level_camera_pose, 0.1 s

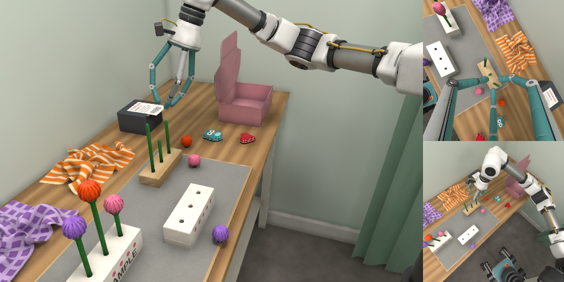R -120 330 748, -34 93 -14, -25 6 97, 26, tips 0 -19 200, 17 9 200, -17 9 200. Camera 1362, 0 51 86, 100 1 0
R470582437466593486475506597026t500500500i500500500m500500500

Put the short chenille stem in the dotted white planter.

R467584435483598494479503598025
